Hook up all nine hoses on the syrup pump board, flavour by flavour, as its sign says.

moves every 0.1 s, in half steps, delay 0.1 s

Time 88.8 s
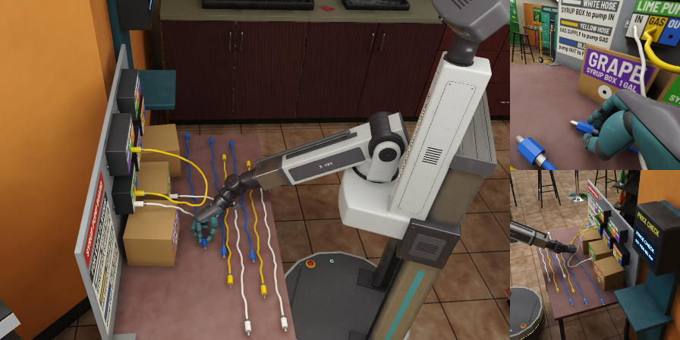C542 R472832523495588453405482476014t517532622i524560622m506562623r491532579l482532571e521782555

Rt498499500i499500500m500494500
Rm500494500l500501500
Rt499504499i499497500m500498499r500499499
Rt499511497i499493499m500495497r501499496l501500498
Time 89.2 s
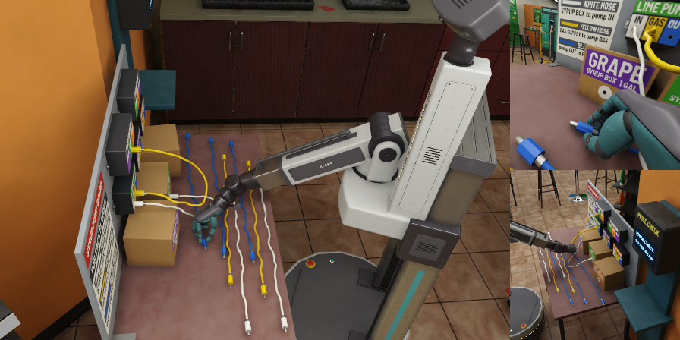C542 R472832523495588453405482476013t517532622i523560622m506558624r491532579l481532570e521782555

Rt500518494i499490497m499492495l502499496
R498504501t500519493i499490497m499491495r500499496
Rr500499496l502500496
Rr500499496l501499496
Rr500499496
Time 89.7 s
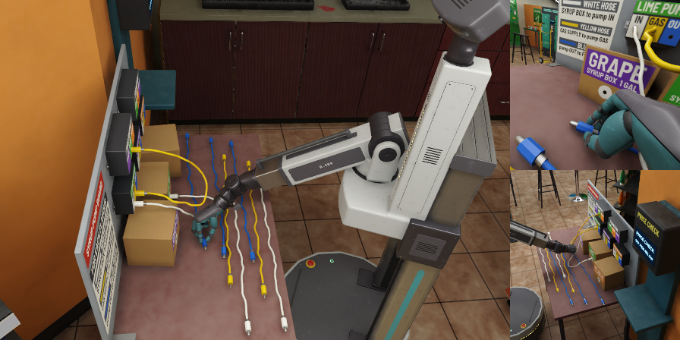C542 R472832523495588453405482476010t517534622i524559622m506558623r492530574l483531565e521782555

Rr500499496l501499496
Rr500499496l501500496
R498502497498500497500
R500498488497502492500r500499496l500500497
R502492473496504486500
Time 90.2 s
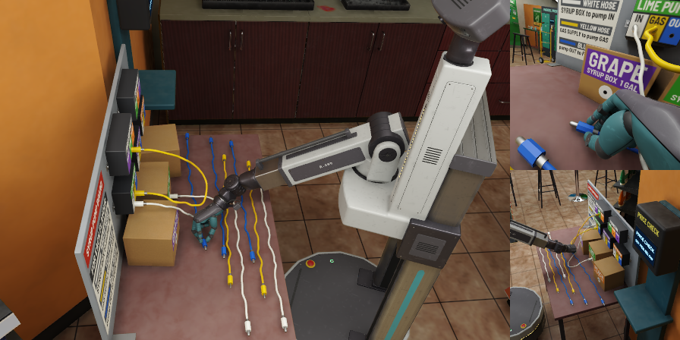C542 R472832522497588452404484477010t516534622i524559622m505558623r492529569l484530559e520782554

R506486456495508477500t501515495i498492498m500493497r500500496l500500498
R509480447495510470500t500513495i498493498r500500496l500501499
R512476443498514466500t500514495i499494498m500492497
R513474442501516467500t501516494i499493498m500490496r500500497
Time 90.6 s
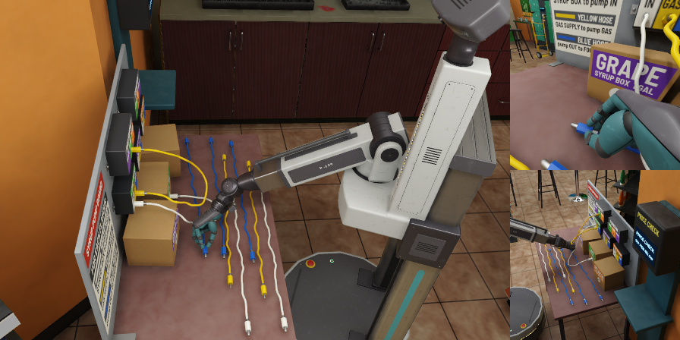C542 R475828511511585449401504484006t516536621i523555621m506558623r492528565l483531557e518775544

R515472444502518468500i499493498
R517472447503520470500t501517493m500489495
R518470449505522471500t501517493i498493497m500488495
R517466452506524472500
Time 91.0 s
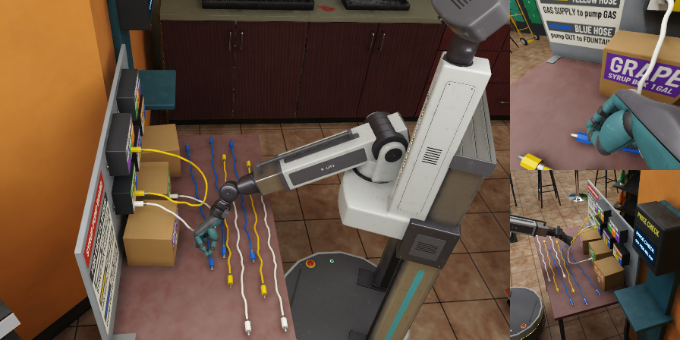C542 R479822498523583449404527500000t516544619i523552620m506550620r492528564l483531556e517765530

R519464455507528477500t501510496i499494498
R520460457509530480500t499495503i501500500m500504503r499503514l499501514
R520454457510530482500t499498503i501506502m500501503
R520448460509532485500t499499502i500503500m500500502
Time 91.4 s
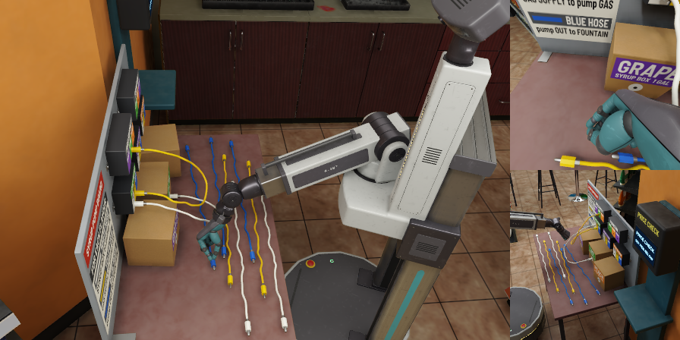C542 R483814489525583449410539520000t516542620i524553621m506551621r492529571l482531563e519758520

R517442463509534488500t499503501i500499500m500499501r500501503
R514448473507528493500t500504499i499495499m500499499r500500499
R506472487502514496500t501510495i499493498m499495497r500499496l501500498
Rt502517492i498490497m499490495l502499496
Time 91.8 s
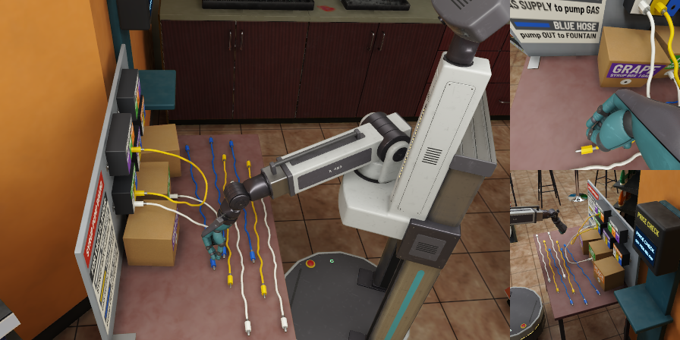C542 R487803481520584450420544541000t516543622i523553621m506551623r491531577l482532570e524745507

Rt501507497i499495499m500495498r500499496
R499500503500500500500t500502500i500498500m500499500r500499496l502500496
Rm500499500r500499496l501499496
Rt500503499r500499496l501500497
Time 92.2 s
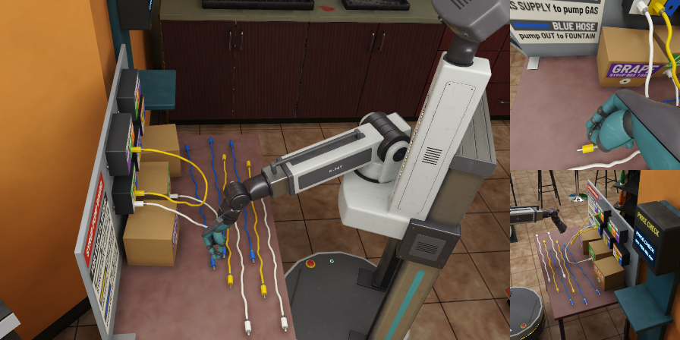C542 R487803481520584450420544541000t515543622i524552620m506550623r492530573l483531564e524745507

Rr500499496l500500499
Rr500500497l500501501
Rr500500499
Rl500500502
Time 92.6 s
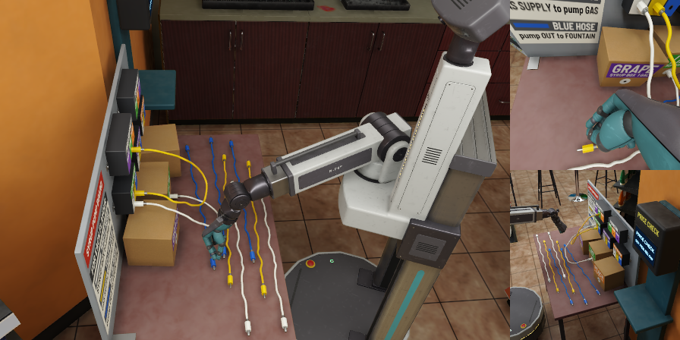C542 R487803481520584450420544541000t516543622i524552620m506551623r492530571l483531563e524745507

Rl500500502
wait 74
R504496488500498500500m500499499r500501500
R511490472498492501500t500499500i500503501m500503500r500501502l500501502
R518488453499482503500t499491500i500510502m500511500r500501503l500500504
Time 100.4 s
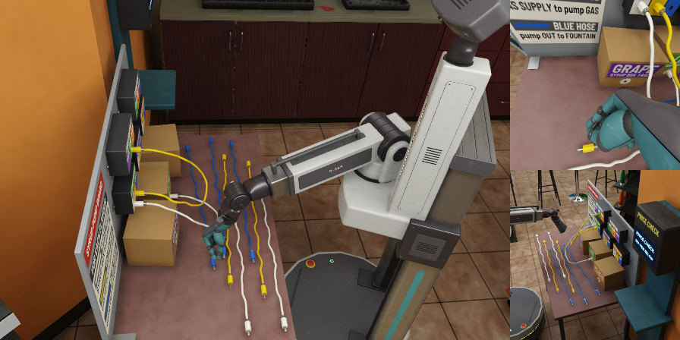C542 R487802479521584450420544540000t516543622i524552620m506551623r492530572l482531564e524744505

R523488443502474503500t499486500i501512502m500514500r500500505l500500505
R525490445504468507500i500512502m500513500r500501504
R524496452505466508500l500501502
R524502459505466511500l500501502
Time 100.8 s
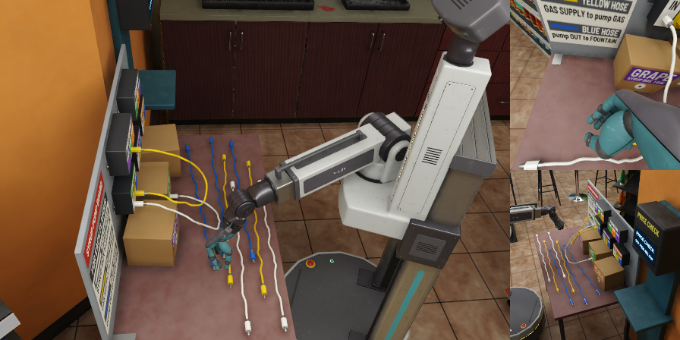C542 R493800468527586457411539524020t515530622i525565623m506565623r492531577l482531568e528743496

R526506463501466513500
R526510465498468515500l500501502
R521514470499472517500
R516514481500480514500
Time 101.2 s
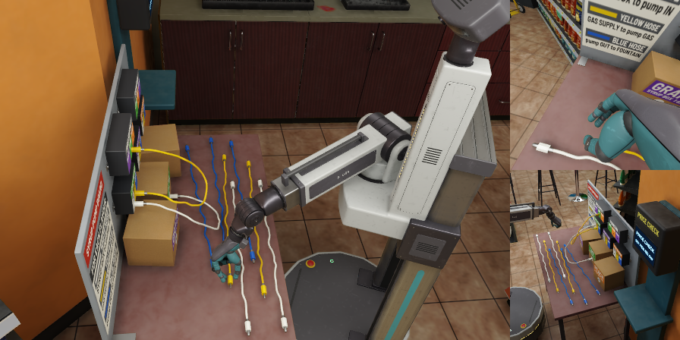C542 R499802459527590465404529501023t515529622i524567623m506567623r492532578l482532570e534746492

R511512491498488508500
R503506498499494503500
hold
hold
